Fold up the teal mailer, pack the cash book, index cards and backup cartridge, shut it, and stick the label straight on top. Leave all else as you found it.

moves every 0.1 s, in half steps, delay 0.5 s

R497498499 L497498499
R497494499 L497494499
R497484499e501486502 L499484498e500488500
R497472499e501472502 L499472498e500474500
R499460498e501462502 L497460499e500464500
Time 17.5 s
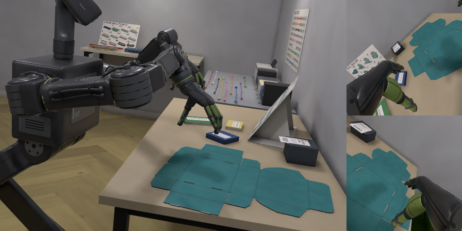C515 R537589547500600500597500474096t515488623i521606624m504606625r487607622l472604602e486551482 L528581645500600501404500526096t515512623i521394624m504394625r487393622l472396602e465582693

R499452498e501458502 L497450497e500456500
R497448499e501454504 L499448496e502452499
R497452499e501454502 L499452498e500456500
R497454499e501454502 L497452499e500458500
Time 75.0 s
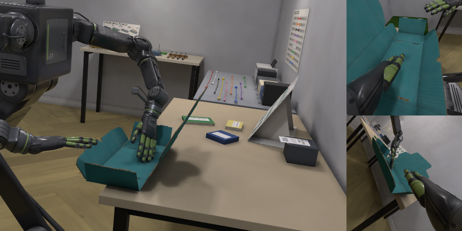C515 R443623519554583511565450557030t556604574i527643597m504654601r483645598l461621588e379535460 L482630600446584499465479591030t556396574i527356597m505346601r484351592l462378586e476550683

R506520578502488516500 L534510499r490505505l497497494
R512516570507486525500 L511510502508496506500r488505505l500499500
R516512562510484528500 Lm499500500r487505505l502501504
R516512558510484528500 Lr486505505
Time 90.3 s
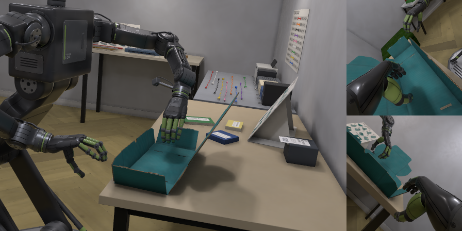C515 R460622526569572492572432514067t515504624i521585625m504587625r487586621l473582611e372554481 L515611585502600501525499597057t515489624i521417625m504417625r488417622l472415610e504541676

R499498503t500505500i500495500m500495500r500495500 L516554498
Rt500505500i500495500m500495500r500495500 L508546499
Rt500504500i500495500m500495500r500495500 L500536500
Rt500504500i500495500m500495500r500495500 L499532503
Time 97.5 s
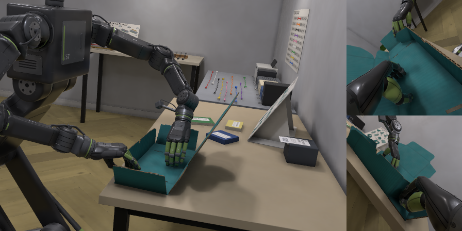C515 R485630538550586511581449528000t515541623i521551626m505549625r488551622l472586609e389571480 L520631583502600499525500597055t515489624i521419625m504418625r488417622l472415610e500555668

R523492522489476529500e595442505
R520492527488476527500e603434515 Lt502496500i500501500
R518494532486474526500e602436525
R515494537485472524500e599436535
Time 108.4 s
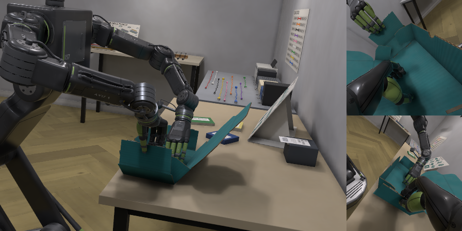C515 R499604531503599512524488596000t515538624i522551625m505552624r487551622l472552610e427541475 L520631583502600500525499597057t515489624i521416625m504417625r488417622l472415610e500555668

Ri499489495m500498499l502495498
hold
Li499500500
R498498501502502499500t502517494i500492497m500499500r501496498l502497499
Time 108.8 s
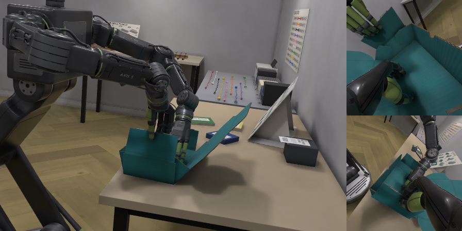C515 R503600545499600496524504597000t515538624i521551625m504552624r487551623l472553610e440535482 L520631583502600499525500597057t515489624i521416625m504417625r488417622l472415610e500555669

R496494489508502497500t501505499i500498500r500499499l501499500
R493488473515502495500t500499500i500501500m500501500r500501500l500501500 Lt501498501
R487478456523502494500t500497500i500504500m500503500r500503500l500502500
R484474442525502493500t500496499i500507499m500506499r500507500l500505500 Li500501500m500500499
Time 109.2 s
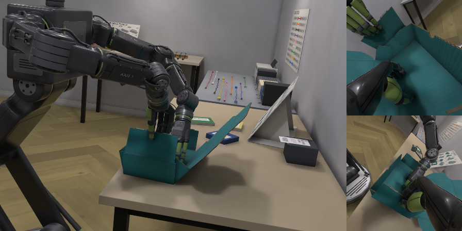C515 R502600545499600496524504597000t515538624i520551625m504552624r487551623l472552610e440535482 L520631583502600499525500597057t515489624i521417626m504417625r488417622l473415610e500555669

R480490426521500495500t501485499i500521499m500516501r500522501l500518499e438514475
R476510415516500497500t501488500i501519499r500517499l500515500e447510481
R475522411511500496500i501513500m500511501l501510499 Lt501498500
R476530413508500497500t500499500l501506499 Lm500500501
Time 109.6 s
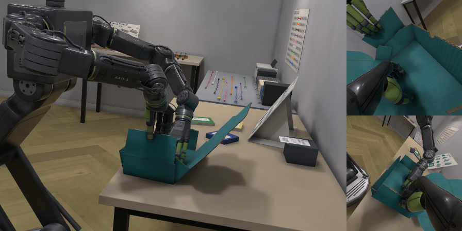C515 R501599541501600504525496597001t514535625i520551626m504552625r487552623l472553610e436536479 L520631583502600499525500597057t515489625i521417625m504417625r488417622l472415610e500555669

R480540420506500498500
R484554436506500500500m500501500
R491572467 Lt501498499
R498578494500500500500e520528510
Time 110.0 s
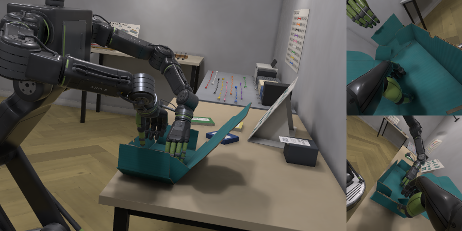C515 R497598524505598519525481595030t515524624i520569625m504567625r487570622l472569610e423539474 L520631583502600500525500597057t515489625i521417625m504417625r488417622l472415610e500555668

R501550504
Lt501497500
hold
hold
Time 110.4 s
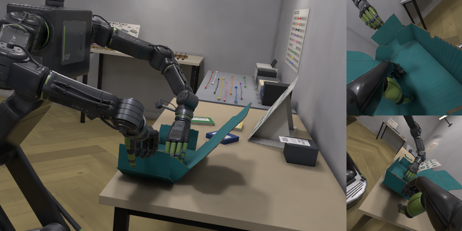C515 R492609508506597524524475594032t515524624i521570626m504570625r487571622l473573609e416544472 L520631583502600500525500597057t515489625i521417625m504417625r488417622l472415610e500555668

R505498532
R511498562500502500500
R513492572 Lt501496501
R513482567
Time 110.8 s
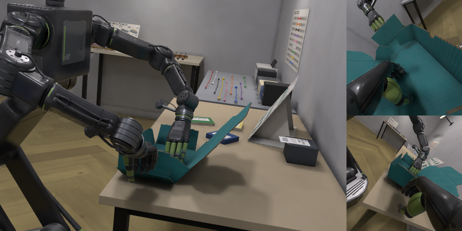C515 R492618508506597524524476594032t515524624i521570626m504570625r487571622l473573609e419548474 L520631583502600499525501597058t515490624i521417625m504417625r488417622l472415610e500555669

R514472565e523488505
R514468563 Li501501500
R514474565
R516484569
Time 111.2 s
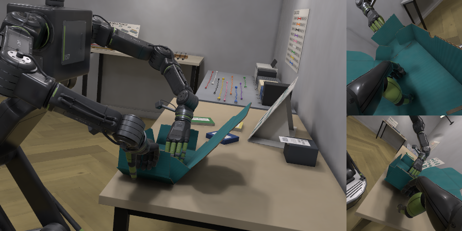C515 R494618516506597523525476594032t515524624i521570626m504570625r487571622l473573609e420549474 L520631583502600499525500597058t515490624i521417625m504417625r488417622l472415610e500555669

R517498566498500501500
R514512559
R509526537496500501500 Li500502501
R502536516494500502500e521506512
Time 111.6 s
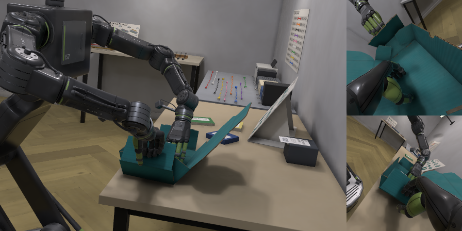C515 R497612530507597524525476594031t515524624i521570626m504570625r487571622l473573609e424547475 L520631583502600500525500597057t515489625i521417625m504417625r488417622l472415610e500555668

R499532503494500502500i500501500 Li500502500
Lt501497500
Ri500499500
Rm500497501
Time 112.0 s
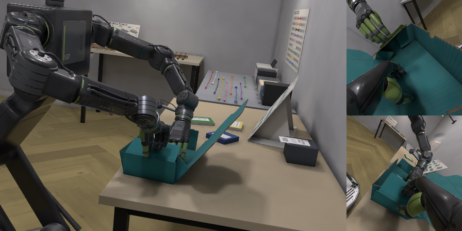C515 R501612544507597523525476594031t515524624i521569625m504570625r487571622l473573609e431548478 L520631583502600500525500597057t515489625i521417625m504417625r488417622l472415610e500555668

R495512493i500498500m500496501 L496506506
R500504489492500503500 L498470513499494503500t501498499
R504496486489500504500i500498499m499495500 L502428523498486507500
R500496489m499495500 L508400533495478510500t500502500i500499500e499440558
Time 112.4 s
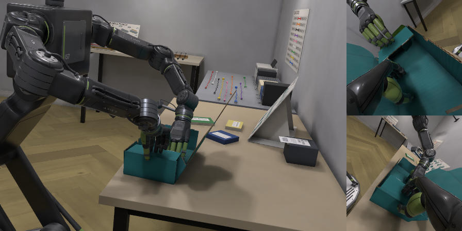C515 R502615545506597522525477594033t515524624i521572626m504572625r487571622l473573609e433548480 L520631583502600500525500597056t515488625i521417626m504417625r488417622l473415610e500555668

R498498494m499497500 L507402544495472515500
Ri500501500 L512420551493470515500
Rm500501501 L517438553493468517500
R497502499498500501500m500502501 L521458554495468517500
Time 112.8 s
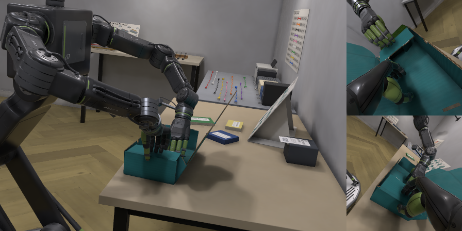C515 R502614544506598519525480595032t515524624i521570626m505571626r487571622l473573609e433548479 L520627585501600500521500598053t516486624i521419625m504417625r488417622l473415610e500554670

Rm500503501 L523472553495468517500
Rm500504501 L524480555495468517500e477486544
Rm500505501 L522482558495468515500
L522480558495468515500
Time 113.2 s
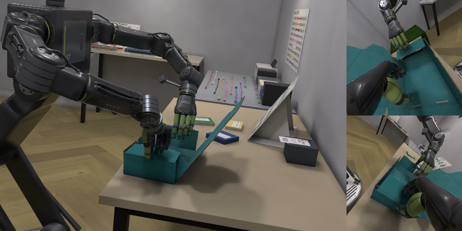C515 R502614543505598517525482595029t515524624i521570625m504566625r487571622l473573609e434546479 L522608594491599494500506600056t515488625i521418625m504417626r488417622l472415610e498543684

Rm500505502 L522480558495468517500
L524482557495468517500
L524482555495468515500
Rm500504502 L523482553495468515500
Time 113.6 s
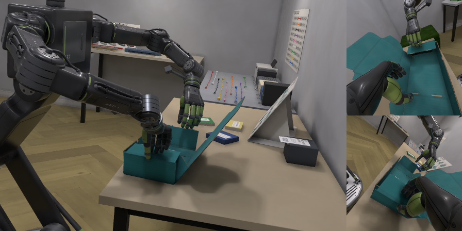C515 R502614543505598517525482595030t515524624i521570625m504567625r487571622l473573609e434546479 L527602606482597486474509596056t515489625i521418625m504417625r488417622l472415610e493540695

Rm500504501 L524482549495468515500
Rm500505501 L529482541495468517500
L533482533495468517500e491490510
L536484523495468515500e502486499
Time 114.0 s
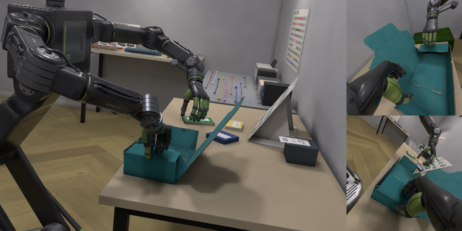C515 R502614543505598517525482595031t515524624i521570625m504569625r487571622l473573609e434546479 L532598618475594476451508587056t515488625i521418625m504417625r488417622l472415610e487538704

L538486512495468515500
Rm500502501 L543486502495468515500
L545488497495468515500
L547486494495466515500
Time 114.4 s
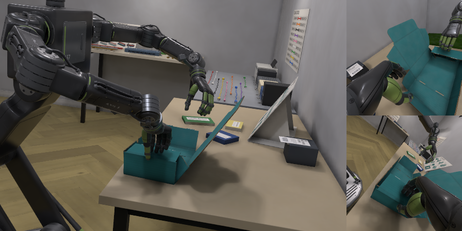C515 R502614543505598517525482595032t515524624i521570625m504571625r487571622l473573609e434546479 L538594627471589466430504571056t515489625i521418625m504417626r488417622l472415610e482537710

Rm500501501 L546486492495466515500
L546486492495468515500
L545488488495468515500
L539494472494470513500
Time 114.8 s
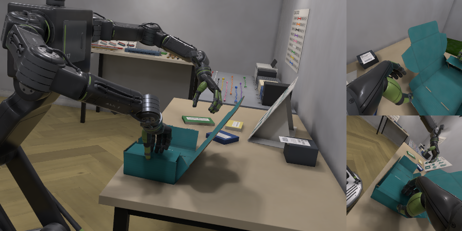C515 R502614543505598517525482595032t515524624i521570625m504571625r487571622l473573609e434546479 L547591629470584454415498552056t515489625i521418625m504417625r488417622l472415610e483535709

Re503504501 L528504454496474512500e530484458
Rm501501501 L506518434498484507500e532486453
L485524421e528490454
L467522425e521486463
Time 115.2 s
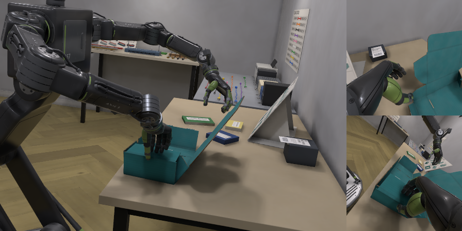C515 R502614543505598517525482595032t515524624i521570625m504571625r487571622l473573609e434546479 L558588627473578443405489530056t515488625i521418625m504417626r488417622l472415610e487533705

L455514444e511476477
Rm500500501 L443494476e496462501
Rm499500501 L430482506e480462528
L428474519e471480544
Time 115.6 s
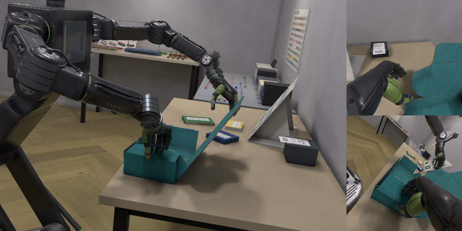C515 R502614543505598517525482595032t515524624i521570625m504571625r487571622l473573609e434546479 L563591616477574437403482515056t515488625i521418625m504417626r488417622l472415610e493531697

L431478520e465502552
L434480517e467518550
Rm500501500 L441482514
L465488508
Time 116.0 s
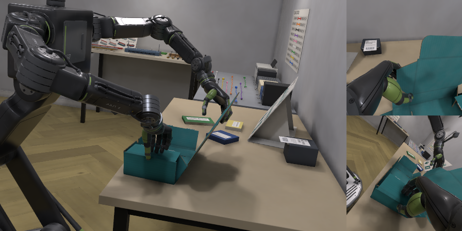C515 R502614543505598517525482595032t515524624i521570625m505571626r487571622l473573609e434546479 L553592607477575438403483514056t515488625i521417625m504417626r488417622l472415610e495525692

L486496503
hold
hold
Lr499500500
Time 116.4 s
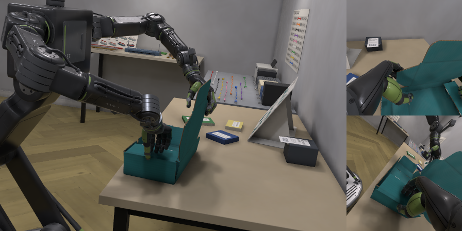C515 R502614543505598517525482595032t515524624i521570625m504570626r487571622l473573609e434546479 L538588611478575437403483514056t515488625i521417625m504417626r488417622l472415610e487524704

hold
L497498499
hold
L497498499r501500500
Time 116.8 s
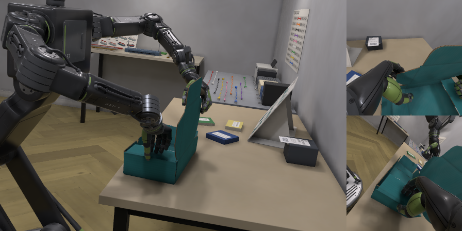C515 R502614543505598517525482595032t515524624i521570625m504570625r487571622l473573609e434546479 L535587611477575437403482514056t515488625i521417625m504417626r488417622l472415610e485524707

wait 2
R503502509502500499500
R506504517504498499500
R505510513
R501518504498500501500
R499526496
R497528491496500501500
R497520491m500500501
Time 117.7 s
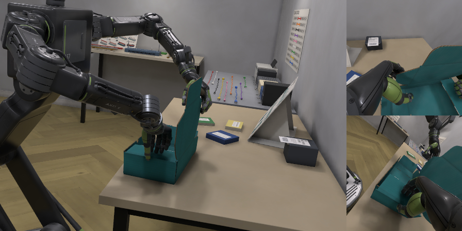C515 R503614544505598518525482595031t515524624i521570625m504570625r487571622l473573609e434546480 L535587611477575438403482515056t515489625i521417625m504417626r488416622l472415610e485524707

R495512493
Lr499501500
Ri500500501
R496508495m501497500 L497498499
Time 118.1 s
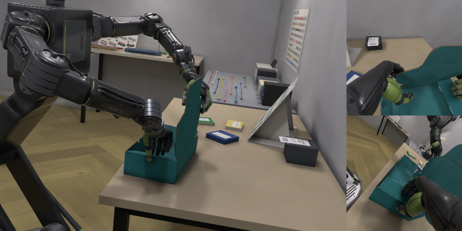C515 R503617546505598518524481595032t515524624i521570625m504571625r487571622l473573609e436548481 L535587611477575438403482515056t515489625i521417625m504417626r488416622l472415610e485524707

R496522495492502503500
R496540495485502505500i500499500
R497548497480500505500m500497500 Lr501500500
R498546501480500505500e532496518
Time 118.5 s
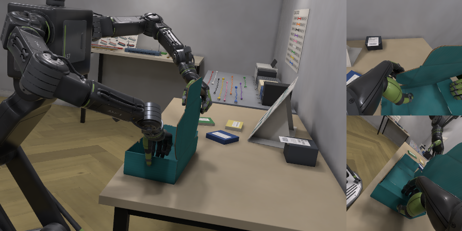C515 R503619545505598517524482595033t515524624i521570625m504572626r487571622l473573609e436549481 L535587611477575437403482515056t515489625i521417625m504417626r488416622l472415610e485524706

R498528501488500502500i500498499m499497499
hold
R497498499498500501500
hold
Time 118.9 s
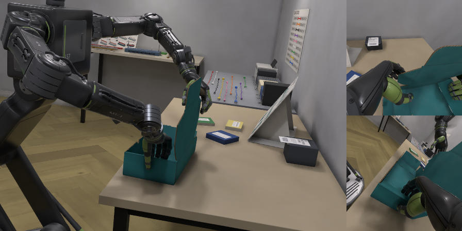C515 R503623544503599512525487596033t515523625i521571626m505571626r487571622l473573609e437550482 L535587611477575438403482515056t515489625i521417625m504417626r487417622l472415610e485524706

hold
hold
Rt500502499
R497500499t500503499m500499499
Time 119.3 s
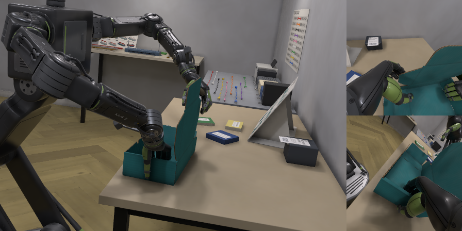C515 R503630544501600504525496597032t515523625i521570625m504570625r487571622l473573609e441549485 L535588611477575438403482515056t515489625i521417625m504417626r488417622l472415610e485524707

hold
Ri500500501
Rm500499500
Rt501503500i500499500r500494500l499494500
Rt501507499i500496499
Rt502517496i500491497m500496499 L506496517t500495500i500505500m500505500r500505500l500503500
R497498499500498500500t503530490i499485495m500492497r500496499 L520492550
R498496501t504536485i499481494m500491497r501494498 L525492570505500496500i500505500m500505500l500503499
R501494502500496500500i499481494m501491497r501493498 L519496567513502489500t499496500i500505500m500505500r500505500l500503499
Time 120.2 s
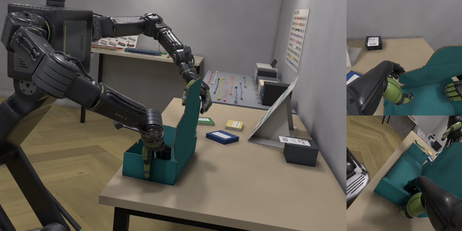C515 R503630544501600503525497597032t515523624i521570626m504570625r487571622l473573609e441549485 L535587611477575438403482515056t515489625i521417625m504417626r488417622l472415610e485524707

Rt503533486i500479493m501489497l500498500 L509502550520504484500t499496500i500505500m500506500r500505500l500503500
R497498499498498501500i500478493l500497500 L498506530525506481500i500505500m500506500r500505500l500506500
R497498499497498499500 L490510514529506479500t500496500i500505500m500506500r499505500l500506500e498486501
R497496499497496499500t502533485r500494498 L488510508530506477500t500496500i500505500m500506500r499505500e504488494
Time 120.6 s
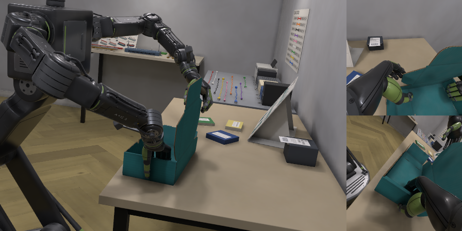C515 R503630544501600503524497597025t516528623i521567625m504568624r487567622l472567609e441549485 L537587616477575438403482515050t516485625i521421625m504421626r488420622l473417610e482525709

Rt502533484i498479492m500489496l500497500 L487510505528506477500t500495500i500505500m500506500r500505500l500505500
R497496499500496500500 L487512505528506477500t500495500i500505500m500506500r500505500l500505500
Rt502529486i499480492m500491497r500496499l500497500 L484514503528506477500t500495500i500505500m500506500r500505500l500505500
R498496501498498501500t502523489i500480492m500491498r500499500l500498500 L484514502528506477500t500495500i500505500m500506500r500505500l500505500
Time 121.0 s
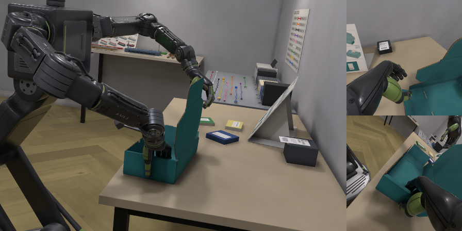C515 R503630544500600503522497597020t516531623i521566625m504566624r488565621l472566609e442549485 L540588628484584449402491516039t515481625i521427625m504427626r488426622l472421609e478525713

R498496501498496501500 L482514502528506477500t500495500i500506500m500506500r500505500l500505500
Rt502525488i500478491m501490496r500498500l500497500 L480514505526506478500t500494500i500506500m500506500r500505500l500505500
R497498499498498501500 L478516504526506476500t500495500i500506500m500506500r500505500l500505500e514504486
R497496499498496501500 L476518504527508474500t500494500i500506500m500506500r500505500l500505500e516514484
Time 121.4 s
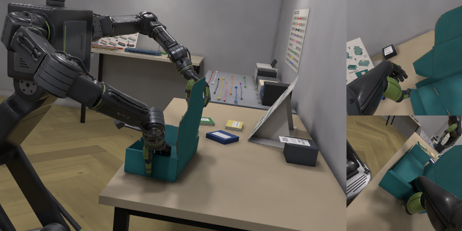C515 R503630544501600502520498598003t516542620i520560624m504560623r488560620l472562609e442549485 L539591630498595469402504519028t515476625i521433626m504434626r487432622l472428609e479524713

Rt500529485i491483492m500491496r500497499l501498499 L470516504524508472500t500494500i500506500m500506500r500505500l500505500e510528492
R500494500499498498500 L460518506520506472500t500494500i500506500r500505500l500505500e507536495
R498496501500498500500e501500502 L446520509513506470500t500494499i500505499r500505500l500505500e498548505
Re503500503 L430522512503506467500t500494499m500501499r500505500l500505500e483562519
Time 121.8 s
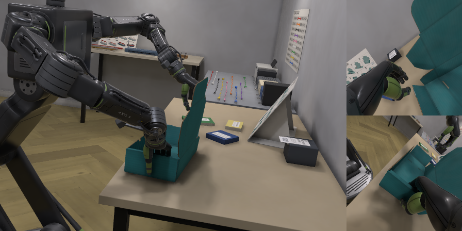C515 R503629544500600501517499598003t516541621i521560624m504559624r488559620l472560609e443549486 L536595632513599490405516525015t515470625i521439626m504442626r487438622l472435609e481525711

Rt504529485i497481491m501490495r501497499l502499500 L415522513493508468500i500503499m500501499l500505500e465568527
L403526513486510471500t502485494i499509497m500504497e454570531
L398530512481512477500t504472486i498516493m501508496e446564532
L400538510479516484500t503479490i498513494m501506497e441554531
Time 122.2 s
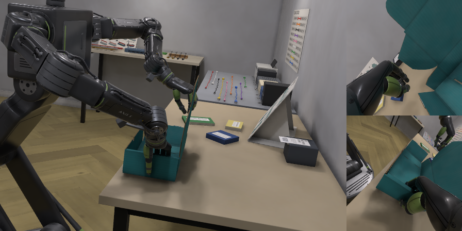C515 R503629544500600500515500599004t515539622i525557624m504558624r487559620l472559609e443548486 L530599634533594506411529534001t515463625i521446626m504449626r487444622l472441609e483530709

L401542507480518490500t502490496i498508497m500502499e442544527
Ri490481491l499499500 L402546505481520494500t500501500i499503499m499500500e452536519
L422536502486516496500t500502500i501502499m499499500
L462516501493508498500i501502499
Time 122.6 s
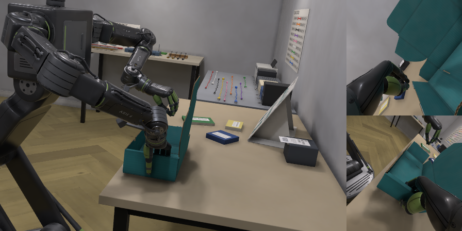C515 R503629544500600500515500599003t516538622i528556624m505558624r488558620l474559609e444548486 L514604636555584501422550538000t515459624i521449625m504450625r487449622l472447609e476545715

Rt504530485l501498499
hold
hold
Rt502516494i497490496m500495498r500498499l500499500
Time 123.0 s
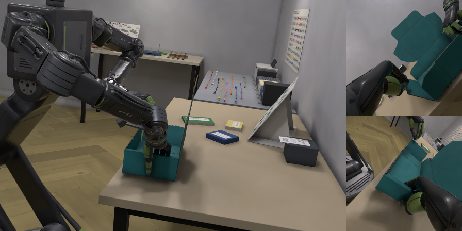C515 R503629544500600500515500599003t516538623i528556624m505558624r488559620l474559609e444548486 L493613637561577482432563538000t514457623i520448626m504451624r487449622l472447609e464555720

Rt499500500i500499500m500499500r500501500l500500501
Rt500498500i501502500m500502500r500503500l500503500
Rt500496500i501504500m500504500r500505500l500503500 Lt501499500i499502500
Rt500493500i500507500m500508500r500506501l500507500
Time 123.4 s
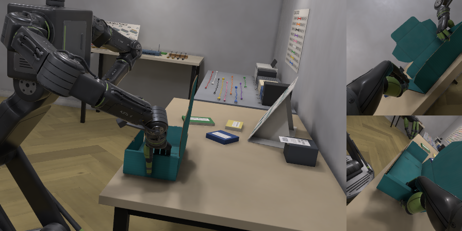C515 R503629544500600500515500599003t515539622i524556624m505558624r488559620l473559609e444548486 L488615637561576477434565538000t514459623i522449625m504450624r487449622l472447609e463556720

Rt501491501i498508500m500508501r500505501l499508500 Lm501501500
Rt501493501m499504501 Lt501498500i500503499
Ri497503501m499501501
R498478501500504500500t500499501r500501500
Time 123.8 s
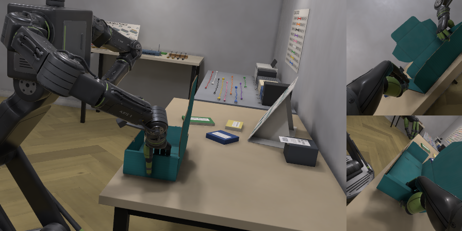C515 R503629544500600500515500599007t514536623i525558625m505558624r488560620l473559609e444548486 L488615637561576477434564538000t514459623i522449625m504450624r487449622l472447609e463556720

R498438501500512500500
R496420489504514499500
R490430472509512497500
R489464470512508498500
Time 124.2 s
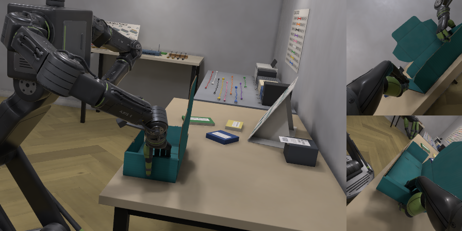C515 R503629544500600500515500599023t515528624i524566625m505567625r488566621l472568609e444548486 L488615637561576477434564538000t515459623i521449626m504451625r487449622l472447609e463556720

R494502483e485506493
R498520494e501508502
R499520496m500500501e503506503 L500500500
Rm500501502e503502501
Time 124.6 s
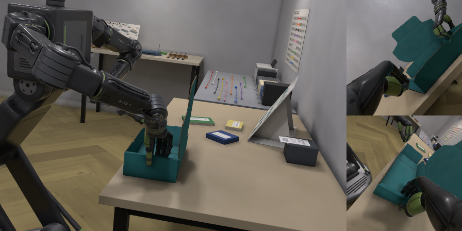C515 R503618543500600501521499598025t515527625i522567626m504566625r488567621l472569609e440543483 L488615637561576477434564538000t515459624i521449626m505451625r487449622l472447609e463556720

Rm500502503
R496514495m500503503
hold
R499502504497498503500t500489500i499511500m499516503r500512500l500512500 L487508488500496500500
